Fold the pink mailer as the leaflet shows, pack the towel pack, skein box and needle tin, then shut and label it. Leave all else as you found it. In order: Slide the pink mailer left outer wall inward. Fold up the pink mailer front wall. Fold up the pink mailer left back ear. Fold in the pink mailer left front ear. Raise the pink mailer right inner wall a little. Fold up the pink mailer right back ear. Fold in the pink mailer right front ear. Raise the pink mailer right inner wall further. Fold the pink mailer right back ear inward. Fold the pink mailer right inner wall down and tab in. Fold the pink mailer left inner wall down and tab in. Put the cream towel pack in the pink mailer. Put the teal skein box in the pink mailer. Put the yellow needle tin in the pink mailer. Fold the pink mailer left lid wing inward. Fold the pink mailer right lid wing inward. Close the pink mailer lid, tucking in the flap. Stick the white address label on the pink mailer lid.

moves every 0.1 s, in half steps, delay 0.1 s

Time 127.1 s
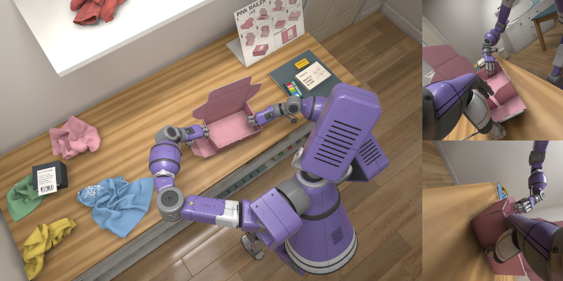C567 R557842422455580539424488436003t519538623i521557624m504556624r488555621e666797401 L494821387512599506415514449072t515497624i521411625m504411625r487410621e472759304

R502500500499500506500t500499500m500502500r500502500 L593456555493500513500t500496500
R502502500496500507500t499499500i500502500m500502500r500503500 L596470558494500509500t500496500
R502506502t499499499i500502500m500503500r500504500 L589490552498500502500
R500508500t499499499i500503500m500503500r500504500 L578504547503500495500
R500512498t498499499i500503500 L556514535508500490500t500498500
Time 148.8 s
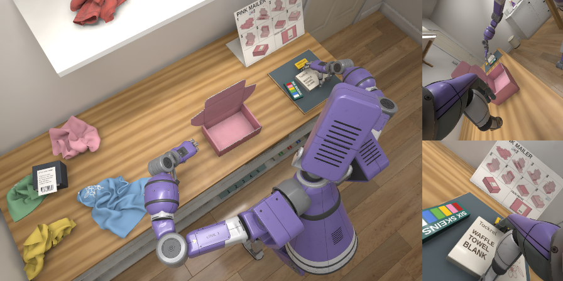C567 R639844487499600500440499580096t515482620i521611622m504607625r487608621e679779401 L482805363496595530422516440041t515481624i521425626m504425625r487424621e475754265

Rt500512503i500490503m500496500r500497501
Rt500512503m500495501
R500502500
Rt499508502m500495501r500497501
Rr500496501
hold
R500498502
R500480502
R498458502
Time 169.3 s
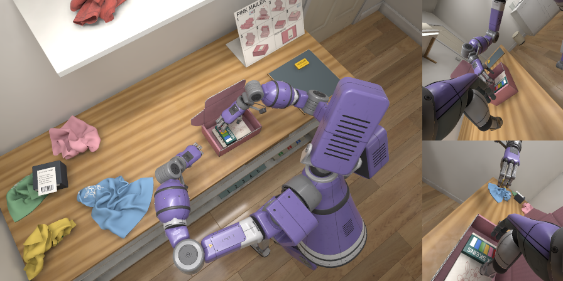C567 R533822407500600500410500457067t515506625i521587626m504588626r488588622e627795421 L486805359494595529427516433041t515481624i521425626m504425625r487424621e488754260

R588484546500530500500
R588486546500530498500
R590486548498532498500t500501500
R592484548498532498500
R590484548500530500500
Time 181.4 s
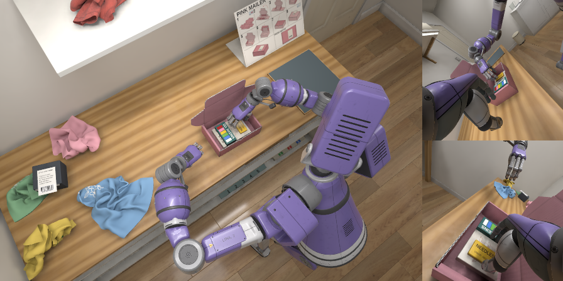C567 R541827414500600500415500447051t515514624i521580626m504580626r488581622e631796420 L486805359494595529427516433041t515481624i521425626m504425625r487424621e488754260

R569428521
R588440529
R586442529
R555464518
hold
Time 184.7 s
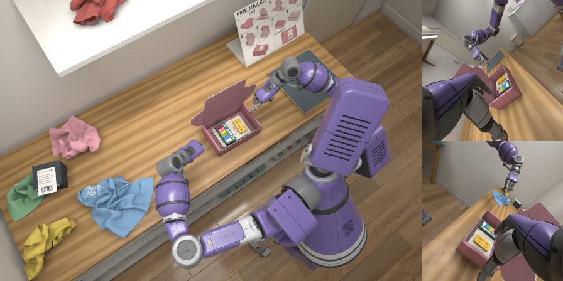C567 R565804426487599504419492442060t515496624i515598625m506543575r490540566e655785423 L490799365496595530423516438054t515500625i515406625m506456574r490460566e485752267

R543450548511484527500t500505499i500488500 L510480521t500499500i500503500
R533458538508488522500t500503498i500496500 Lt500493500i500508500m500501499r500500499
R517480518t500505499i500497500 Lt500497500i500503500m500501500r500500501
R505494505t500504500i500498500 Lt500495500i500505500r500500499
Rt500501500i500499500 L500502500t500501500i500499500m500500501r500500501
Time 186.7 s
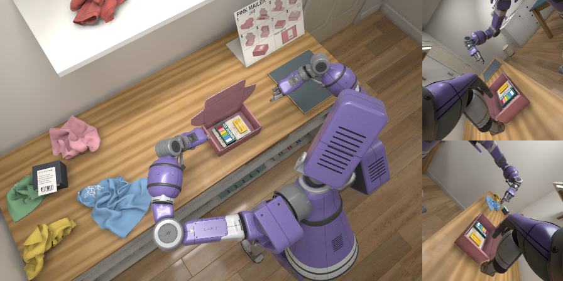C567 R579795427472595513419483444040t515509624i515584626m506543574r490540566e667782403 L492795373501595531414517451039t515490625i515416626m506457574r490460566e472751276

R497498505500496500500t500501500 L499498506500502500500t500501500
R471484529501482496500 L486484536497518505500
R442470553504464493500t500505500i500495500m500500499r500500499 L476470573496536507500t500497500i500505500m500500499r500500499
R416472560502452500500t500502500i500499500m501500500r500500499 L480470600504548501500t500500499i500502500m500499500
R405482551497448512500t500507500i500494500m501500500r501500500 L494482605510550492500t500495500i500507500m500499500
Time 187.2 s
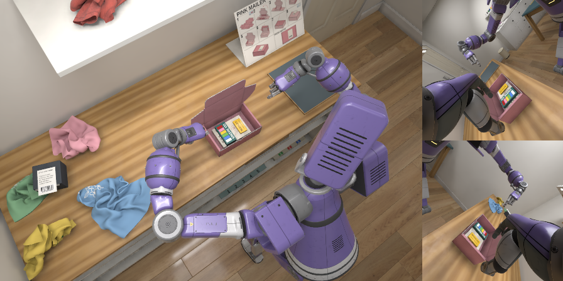C567 R572791434472595509430486430036t515512624i515582626m506543574r490540566e647780411 L490791382504596529407514466038t515490625i515418626m506457574r490460566e471750295

R412488538494454517500t500504500i500495500m500500501r500500501 L503488593513546488500t500491500m500500501
R421486532496458518500 L504488585513542488500t500496500i500505500r500500501
R437492527497466514500t500503500i500495500m499500500 L501492570512532490500t500497500i500505500
R464496515t500503500i500496500 L501496541507516495500t500497500
Rt500504500
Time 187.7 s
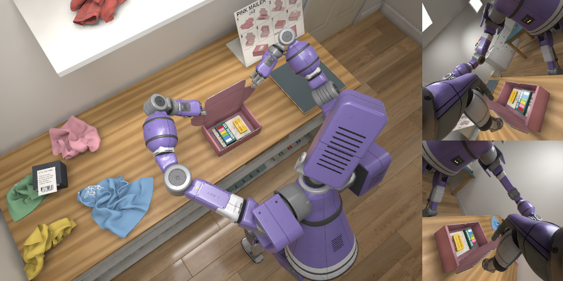C567 R552788443459591491462474411027t515517624i515575626m506543575r490540566e618770415 L491788404525591534403525503028t515484625i515425626m506456575r490460566e480752325

R500498498502500500500i500495499r500500499 L498498498t500500499m500500499
Rt499500500i500499500 Lt500495499i500507499r500500499
Rt500501500 L498502500500500500500t500499500i500501500
R500502502 Lt500494500i500505499m500500499
Rt500501500 L500500500t500500501i500497500m500500501
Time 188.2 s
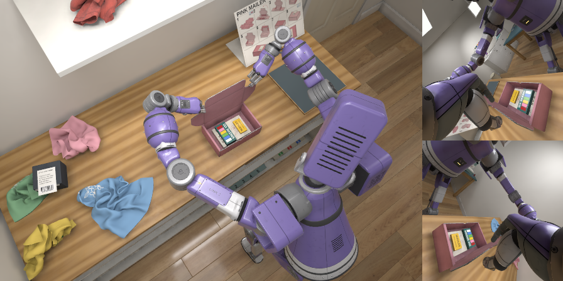C567 R551788443459591492463475411023t515520624i515573626m506543574r490540566e618769415 L491788404525591534403525504021t515479624i516429625m506457574r490460566e480752325

hold
Lm500500501
Lt500501500
R500508500 L500508502
R500530500 L500530502i499500500
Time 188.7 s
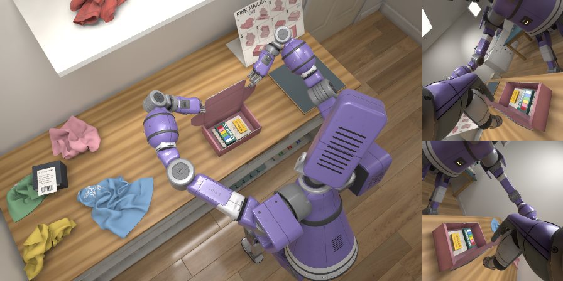C567 R551788443459591492462475411023t515520625i515573626m506543574r490540566e618770415 L491788404525591534403525504023t515479625i516427625m506457575r490460566e480753325

R502550500502502500500 L500550502
R502560500 L500560502
R503548503499508504500t500505500i500495500 L498548502502496498500t500494500i500503500
R505528503490520508500i500494500 L497528497503482488500i500504500
R508510500486534509500t500505500 L497510493501466484500i500504500
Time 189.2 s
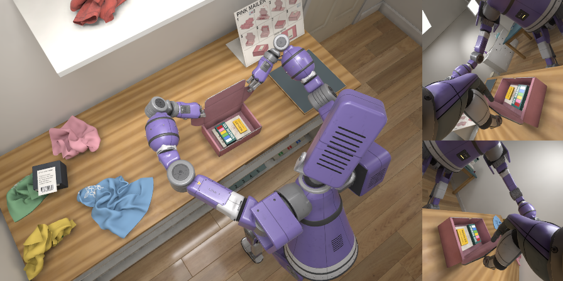C567 R552800443456590493457472414018t515524625i516570626m506543574r490540566e622778413 L490800405526590536404528500018t515476625i515429625m506457575r490460566e479759323

R508502491489546506500t500503499i500496499e579548486 L504502489501454488500i500504500
R508500483492552500500t501509498i501491498m500500498r500500498 L511500486497448493500t500495499i500504500m500500499
R509498477494554499500t501512497i501488497m500500497r500500497 L516498483497446495500t501489497i501509498m500500497r500499498e472484402
R505500477494554499500t502514497i501486496m500500497 L517500485497446495500t502483495i502515496r500500497
R502500480492552498500m500500497r500500497 L519500488495446495500t502487497i501512497m500500497r500500497
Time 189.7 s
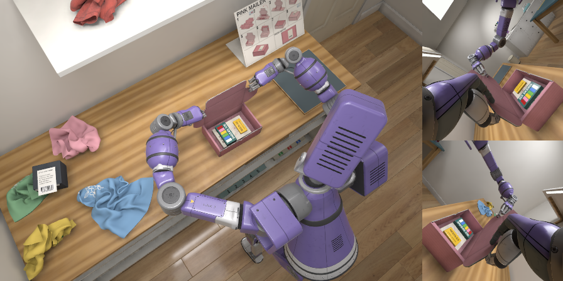C567 R554800440456589507425467443007t513530623i516561624m506543571r490540563e643790409 L492800402514589543415533458008t513469623i516436624m506457572r490459564e472758302

R498498479490552498500t503507499i500495499m500500497r500500497 L520498492493448492500t503492498i501507498m500500497r500500497
R498498479490552498500t503504499i500499500m500500497 L520498494493448492500t503498500i500501500m500500497r500500497
R496498481490548500500i499500500 L520498494496452491500t503499500i499500500m500500497
R496498483489538504500t502501500i499502501m500500501r500500501 L517498496498462489500t503499500i499499500m500500497r500499497
R495500485490528506500t503499501i499504501m500500505r500500504 L515500497500470490500t503497500i500501500m500500497
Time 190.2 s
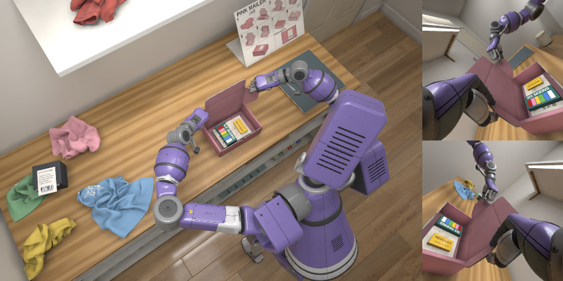C567 R553800435462591517408465481006t513530623i516560624m506543568r490540560e654792404 L497800400502591542443536426005t512468623i516439624m506457568r490459560e471750292

R495500487490526508500t502498501i499505501r500500506 L515502499502472490500m500499498
R496502489492522507500t503500501i499505501m500500505 L513500499502478492500
Rt503501500m500500502 L509500498501490494500t503497500i499499501e503476503
Ri500501500 L502500500t503499500i499498501m500500501r500500501e495520495
Rt504503500i500499500e498500500 Lm500500502r500500502e494542489
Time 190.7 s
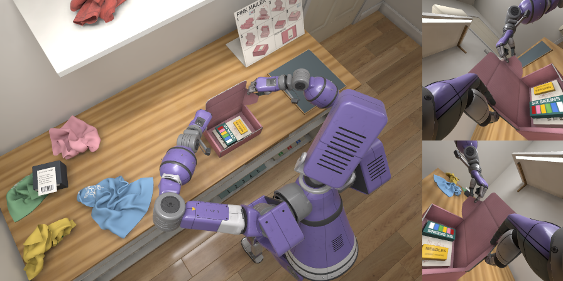C567 R553800433460590518408460496013t514526625i515566625m506543574r490540566e657793402 L499800400501590544456540419008t513470624i516438625m506456566r490458558e472743291

Lt502499500m500501503r500500503e494548489
Rt504504500e502496502 Li500499500m500500504r500501503e496548489
Lt502500500r500501503e497548493
Lm500500503e499544494
Rt503504499 Lr500500502e500546492
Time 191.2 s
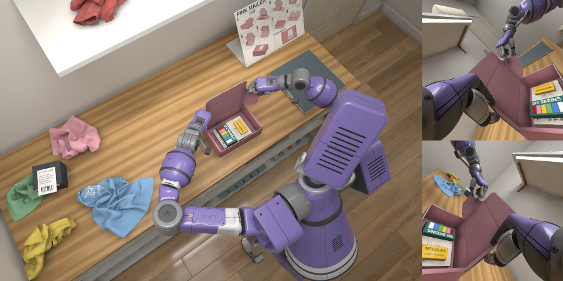C567 R553800433460590518408460496012t515527625i515565626m506543574r490540566e657793402 L499800400501590543456539419009t513471624i516437625m507456570r490459563e471755289

Rt503505499 L500500500i499499500m500500502e501546494
Le503548497
Rt502504499 Lr500500501e505546497
R500498500500502500500 Le506546499
Lm500500501e506544499
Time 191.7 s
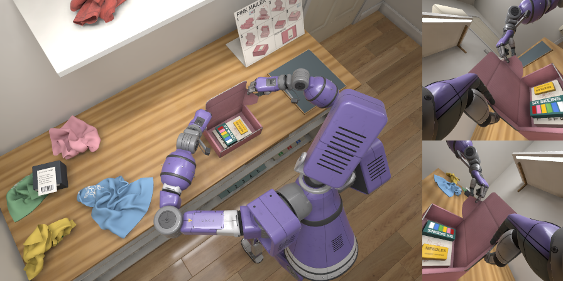C567 R553800433460590518408460496011t515528625i515565626m506543574r490540566e657793402 L499800400501590543456539419010t513471624i515436625m507456572r490459564e471766288

Rt502505499 Le508550500
Rt502505498 Le511552504
Le513554505
R498500500i499499499 Lt502498500i500501500e517556508
Lm500500499e520558511
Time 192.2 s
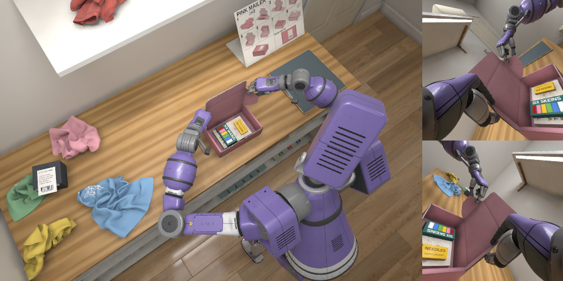C567 R553800433461590518408461497010t515529624i515565625m506543574r490540566e657793402 L499800400501590543456540419010t513471624i515436625m507456573r490459565e474780289

Rt501502500 Lr500500499e524560513
R500500500t501504499i501495499r500500499 Le529564518
Rt501509498i502490498m500500497r500500497 Lt502499500e532564521
Rt502516496i503484496 Li500499500e537566526
Rm500500497r500500497 Lm499500501r500500501e542564532
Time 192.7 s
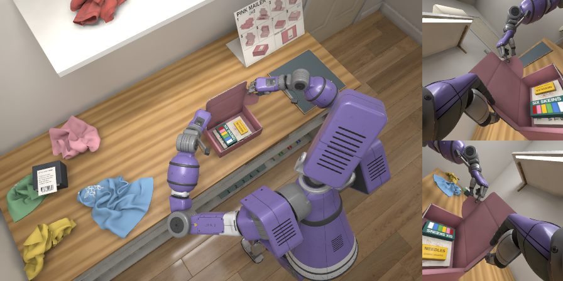C567 R552800433461590518408460497005t513531623i517559624m506543572r490540564e657793402 L499800400501590544456540419010t513471624i515436625m507456572r490459564e482796293

R500500498498504502500i501489496m500500497r500500497 L504500501500494500500e541556527
R497500493495514503500t503508498i500494498m500500497 L508500500501484496500e528538510
R496500489492524507500m500500497r500500497 L512500501502476492500t502498500m500500502r500500502
R493502486492526509500t504507499i500495499m500500497r500501497 L518500502504474489500t503492498i500505499m500500501r500500501
R491502486494526511500t504512497i501491497m500500497 L520502504508476490500t504486496i502511497m500500497r500500498e538540502
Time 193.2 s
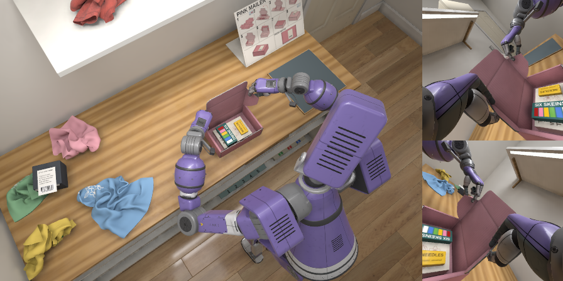C567 R552800432460589520410457510001t512534623i517556624m506543567r490541560e658795401 L500800400500589545470543415009t512471624i516436625m506457574r490459566e489806295

R489502485493526513500i501491497m500500497r500501497 L522502505510474490500t504481494i502515495e561560513
R489502485493526513500m500500497 L519500506508474490500r500500497e580568529
R490502488496524511500t504507498i501495498m500501498r500501498 L517498506506476489500m500500497r500500497e588564539
R490500492496524509500t505506499i501495499 L515498507506478491500m500500497e591556544
R487500493496522509500t504505499i500496499m500501499r500501499 L513500507506478491500t504489497i501509497m500500497r500500497e589546542
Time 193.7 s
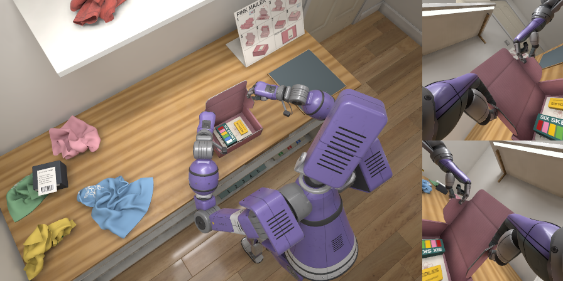C567 R549800429456586525419450531000t512537623i517554623m506544564r490542556e656803396 L504800401498586550493550414000t512462622i517444623m506456568r490459561e508821302

R495508485502518511500t504504499i500497499m500501499 L516504499513482499500m500500497r500499497e583540514
R509522469519510514500t504502500i500499500 L525516481522490511500t504489497m500500497e580542460
R521532458533504517500t504500500i500501500m500500501r500500501 L530528464532496523500t504489497i502510497m500500497r500499497e593546422
R527540453539502519500t504498501i500501500m500499503r500499502 L532536456535498528500m500500497e596540398
R523538460538498512500t503500500i500496498m500499504r500499503 L526534465528502531500i502511496m500499498r500499498e562518401
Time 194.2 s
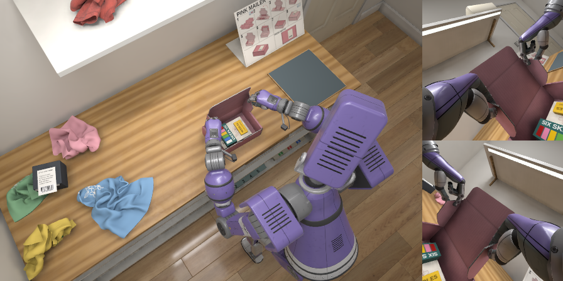C567 R552804422447573543430434528000t512537623i516557624m506544564r490542557e661814381 L509804395485574566494566425000t512459622i517444624m506456564r490458557e530831291

R517532471537488498500t503506498i501490496m500500502 L520528476513512534500t504490497i501512496e520502427
R510522482534482485500t503511497i502486495m500500499r500501500 L514520485502518537500e485494454
R509522488531480478500i502488496m500501498r500501498 L511518488496522538500e461488461
R509520486531478478500t503509497i501492497m500501498 L511520488496522538500e448480458
R507520485531478478500t504510497i502491496m500501498 L511520488496522538500t504489496i502512495
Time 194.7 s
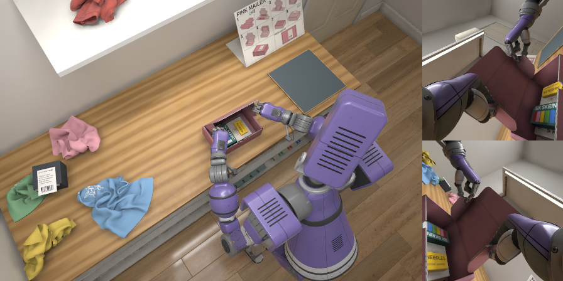C567 R555809417447564556422438497000t512539622i517552623m507545564r490543557e672808379 L512809390473564572463562431000t512459622i516446624m506455563r490457556e527830277

R507520487533480479500t503508498i501493497 L511522488496522538500
R506522489538482477500t503503499i501498499r500501499 L510522490495520542500
R506524489540484478500t502505499i500497499 L508524491496518546500
R506526491542484478500t502507498i501495498 L508526491498516549500e459474473
R504526491542484478500t502508497i501493497 L506526491498516547500e461472473
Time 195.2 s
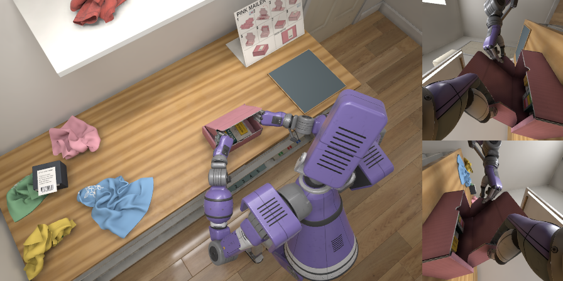C567 R557814414449553567415460466000t513539623i517552623m507545563r490544556e676800384 L514814387462553576432539438000t513459622i517446623m506455563r490457556e515823268

R504526491540484478500t502510496i501491496 L506526491498516547500e464474478
R506528491538488484500 L506528491503514542500e474476476
R506532493533492497500t501508497i501493497 L506534493511508533500e492484470
R506534491529496508500t501510497i501491497 L506536493520504523500e507488467
R506536491528498512500t502511496i502491496 L506538491522504519500e511492468
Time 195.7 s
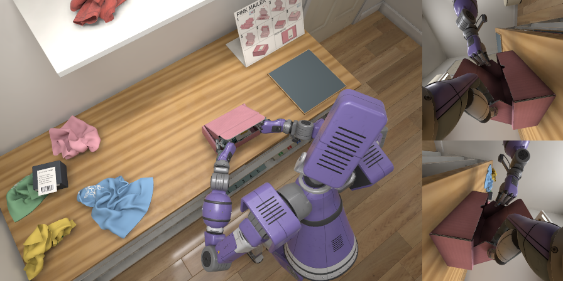C567 R558821412446534577416481449000t514538622i517552623m507545563r490544556e678803379 L515821385454534582418518446000t514459622i517447623m506455563r490457556e511818261

R506530493523498509500 L504530493519502514500
R503518497513500505500t501513496i502490496 L501516496510500508500
hold
Lt500488496
Lt500490497i502509497
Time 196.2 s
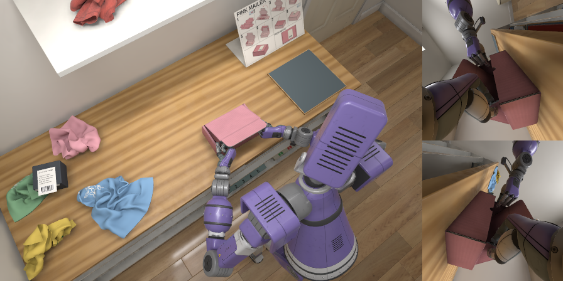C567 R559825411444523580417483447000t513539623i518551623m507545563r490544556e678809370 L516825384453523585416517449000t514460623i517447623m506455563r490457556e512817258

Rt501509497i501493497 L500500500t499491497i501508497
Rt500507498i500495498 Lt499494498i501505498
Rt500504499i500497499 Lt499496499i500503499
Rt500501500i500499500 Lt500499500i500501500
Rt501500500i501501500 Lt500501500i500499500
Rt501499500i501501500 Lt501501500i500499500
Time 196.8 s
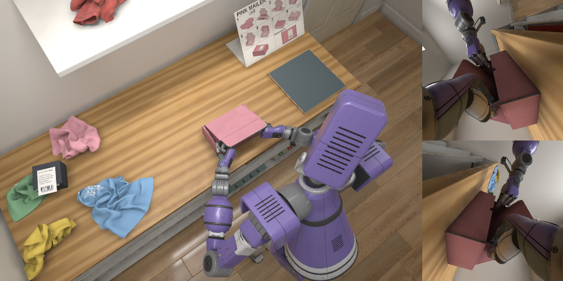C567 R559825411445523580417483447000t513537624i517552624m507545563r490544556e678809370 L516825384453523585416517449000t514461624i516446624m506455563r490457556e512817257

Ri500502500
Rt501500499
Lt501499499
hold
R500500500t502497500i500504500m500500501r500499501 Lt502502499i500497500
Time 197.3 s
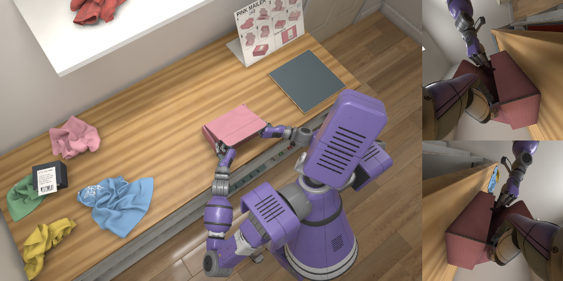C567 R559825411445523580417483447000t512535623i517554624m507545563r490544556e678809370 L515825384453523585416517449000t513463623i517445624m506455563r490457556e512817258

Rt503495500i499507501m500498504r500498505
Rt503494501i498508502m500497505r500499505
Rt501497501i498506501m500499504r500499505
R503496497497498493500t500498501i499505501m500500503r500499505 L503498497493502503500t501503500i499497500m500501503r500501503
R506490489495498476500m500500502r500499504 L507492487476504507500t500505501i499495501m500502504r500501505
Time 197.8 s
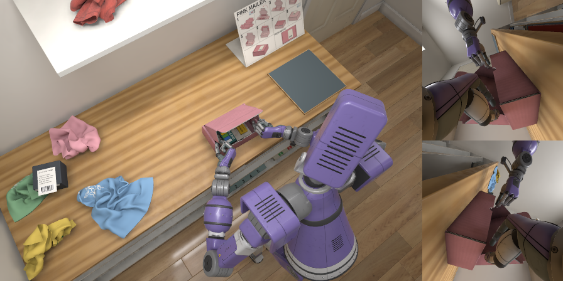C567 R559825411445524580417484447009t515529624i515563625m507543568r490541562e678808372 L516825384453525585416516449002t515466623i517442624m506455564r490458556e512817258

R512484482494496462500t500498500i500503500m500500502r500499504 L511486480463504510500t500506501i499493501m500501507r500501505
R516484481493498456500m500500502 L511484478459506512500i499494501r500501506
R523484491491492457500m500500502 L499480477459508510500m500500503r500501505
R533478509487484465500m500500502 L474476476465514503500t500502501m500500502r500501504e411446522
R541472529484480472500m500500502 L456472478468520497500m500500502e391416511
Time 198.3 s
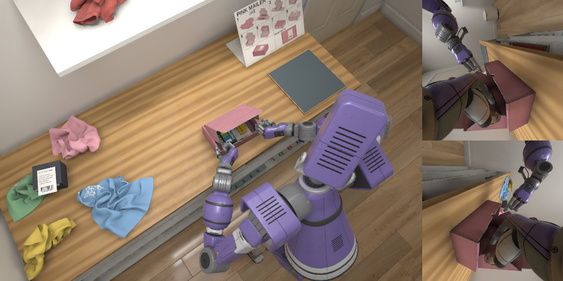C567 R565821408452547574419509442012t515527624i516566625m507543571r490540566e680785392 L516821378456547576412493454011t515472624i515434625m506457570r490460565e504814262

R539470535482480478500m499500502 L449472481472520496500m500500502e402410509
R537470537484482480500m499500502 L450472483474520496500m500500502e424420510
R531470537481486484500 L457476489475516493500m500500502e445438517
R518462541468492487500m500501501 L460474504474506486500
R503460544457498491500 L463478519474496480500m500499502
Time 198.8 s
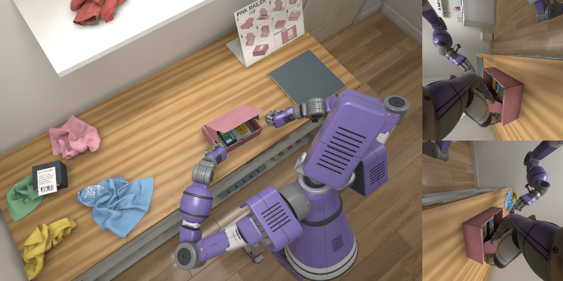C567 R574814417453567557429510430012t515527624i516566625m506543574r490540566e683766396 L505815374469566568406489469012t515473625i515434625m506457573r490460566e486796266

R496458546450502493500e473508523 L465480529474492478500i500499501m500499501
R498452555439504491500e459520530 L460478534467492472500
R499442561426504490500e442516541 L452474541460490467500
R494438540418502499500e439520538 L443468547455488464500
R487454501418500511500i499501500e456524523 L443470547454486466500
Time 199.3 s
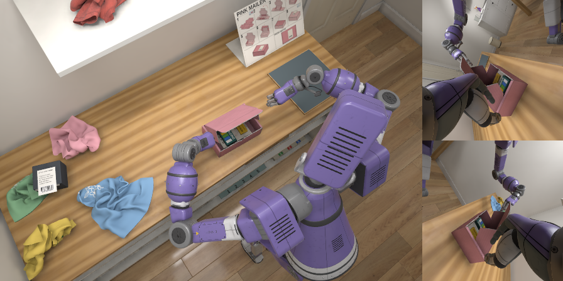C567 R574803428459589519428481434013t515527624i516566625m506544574r490540566e675768402 L495810381483588545407501463013t515473625i515433626m506456574r490460566e482795283

R487462477417498517500 L443468547454486466500
R488466471418498521500 L443470547455486464500
R487470473426498519500 L448474544460488467500
R487478475433500516500e477558493 L451478538463490472500
R487480475435500515500t500499500e475574484 L461484539468490477500
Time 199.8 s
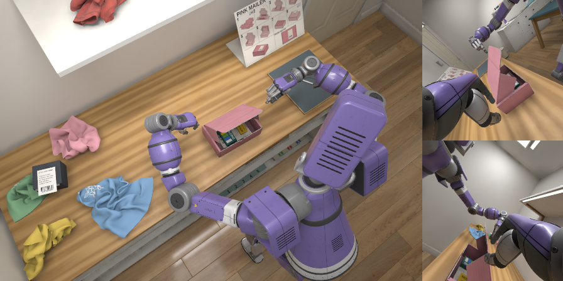C567 R569792419445571455437430467013t515527624i515567625m506544574r490540566e665779405 L481803392513599505414514450013t515473625i515433626m506456574r490460566e481780319

R488480471429498517500e473590472 L488500555482494488500
R488478471429498517500e475590466 L513518570
R492486482452500512500e484562472 L524528579
R497494493483500504500 L525526575500498502500
L543528567
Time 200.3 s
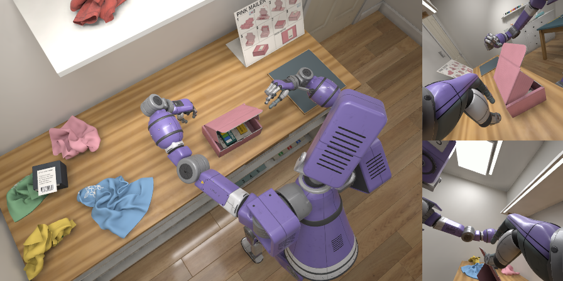C567 R567786413439538430446416501014t515526624i515567625m506544574r490540566e661795399 L484805409520598497417515447013t515473625i515433626m506456574r490460566e492767341

L565540561
L574546555
L578544554
L573540549
L561536538
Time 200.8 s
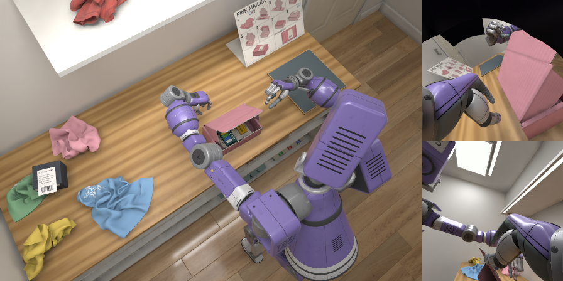C567 R567787413440538430446416501014t515526624i515567625m506544574r490540566e660795399 L502815423519598496417514447013t515473625i515433626m506456574r490460566e503770350

L555534530
L549532527502500500500
L535522520
hold
hold
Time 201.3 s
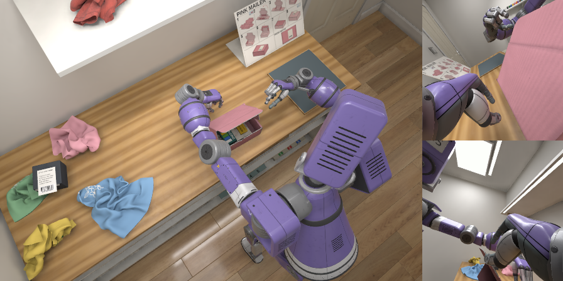C567 R567787413439538430446416501014t515526624i515567625m506544574r490540566e660795399 L512822428518598497417514447013t515473625i515433626m506456574r490460566e509772353

hold
L500500500
R500502500
R499508494502500500500
R497514485503500503500e500516490
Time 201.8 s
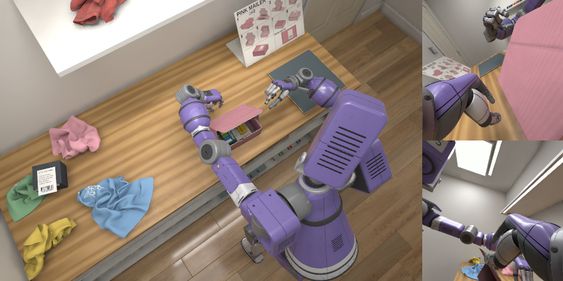C567 R567787413439538430446416501014t515526624i515567625m506544574r490540566e661795399 L512822428519598497417514447013t515473625i515433626m506456574r490460566e509772353

R481518482503500503500e484528488
R461522483e463536490
R448520487e450538493
R447522489502500500500e448536493
R465514492511496506500e450528495
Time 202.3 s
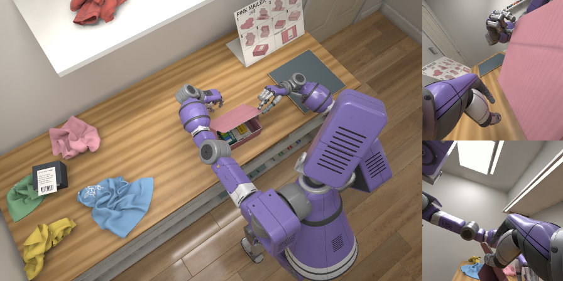C567 R558793409439539431447415499014t515526624i515567625m506544574r490540566e652804397 L512822428519598497417514447013t515473625i515433626m506456574r490460566e509773353

R484504497524490513500e456512505
R496498499531486517500
R500498500533484517500
R500498500533484519500
R500498498533484519500
